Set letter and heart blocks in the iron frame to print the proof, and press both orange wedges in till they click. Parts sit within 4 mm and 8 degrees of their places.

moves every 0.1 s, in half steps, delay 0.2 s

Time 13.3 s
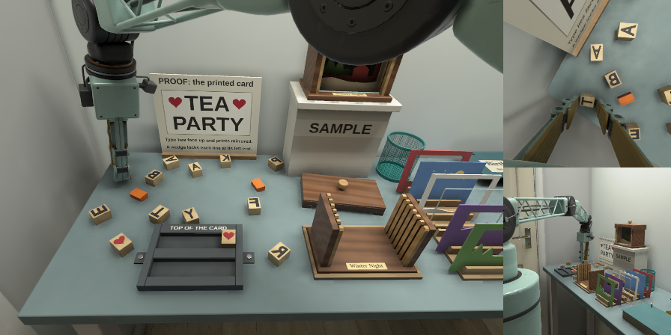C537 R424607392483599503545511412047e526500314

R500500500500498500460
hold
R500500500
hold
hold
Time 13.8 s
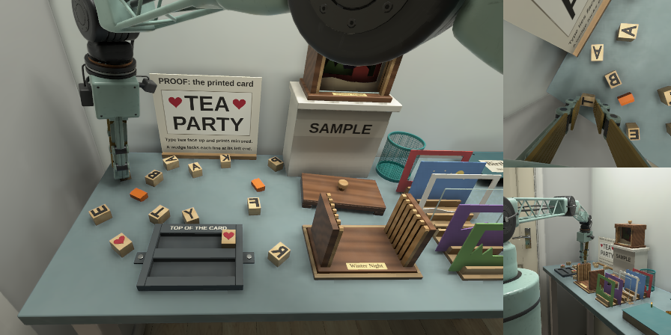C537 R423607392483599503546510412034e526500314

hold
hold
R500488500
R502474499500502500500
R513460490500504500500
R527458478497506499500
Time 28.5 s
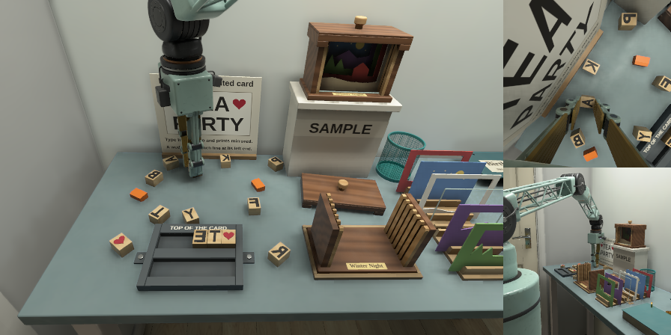C537 R467608398500600500549500413034e540471322

hold
hold
R500486500
R500472496500502500500
R502454472500508500500
R505452445500512500500
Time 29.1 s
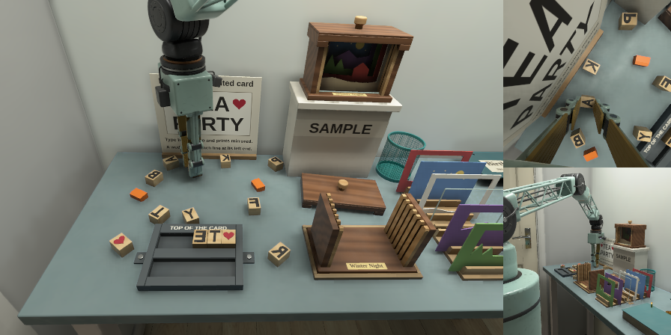C537 R467607398500600500549500413033e540470322

R507464412501518497500
R508482390498524496500
R507494379496528497500
R509494379496528497500
R510494380496528497500
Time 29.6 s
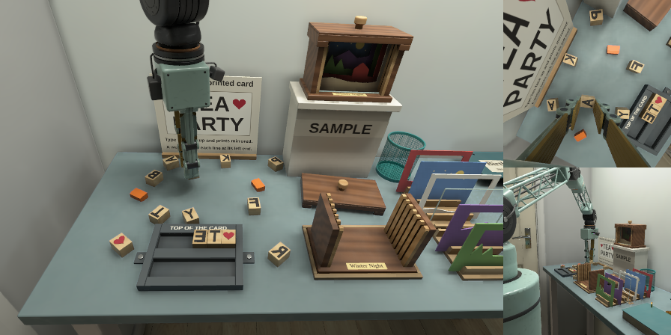C537 R468598381499600502536502407033e541449312

R509496383496528497500
R509500392495524498500
R506506404495520498500
R503512437495516498500
R501516464
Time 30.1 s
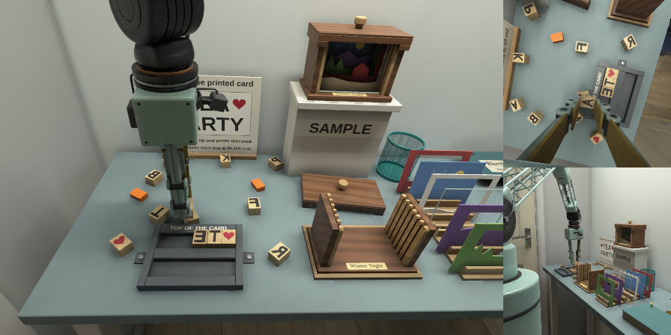C537 R471597350499600503511503401033e539431295

R502512486495504498500
hold
hold
hold
hold
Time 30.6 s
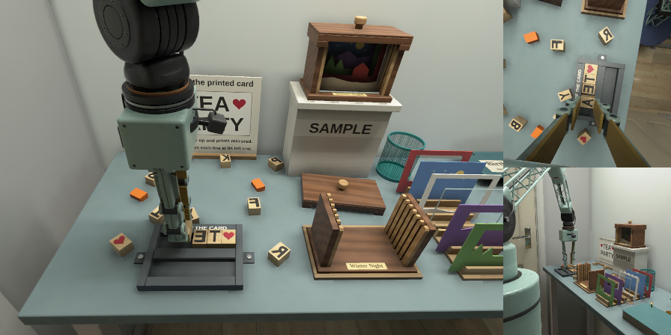C537 R472599340500600500503500400033e537429291

R500508500
R500518500
R501528502502498499500
R503530501
R504524500
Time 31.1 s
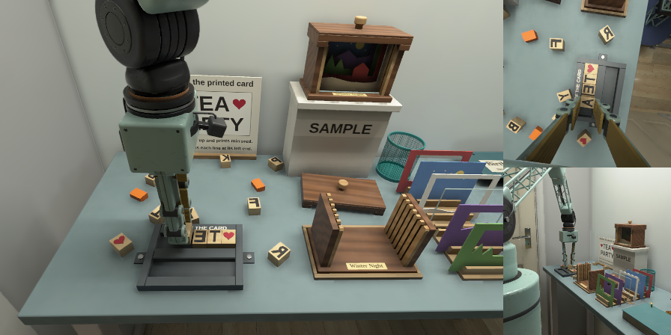C537 R471602340500600500503500400033e537431292

R504514500501500502500
R504506500
hold
hold
hold
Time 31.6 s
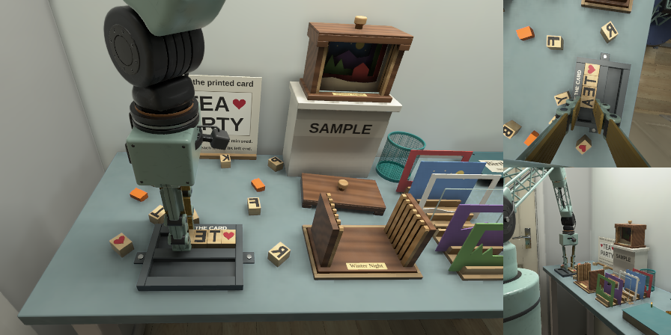C537 R472606340500600501504501400033e535433293

R500502500500500500514
hold
hold
hold
hold
hold
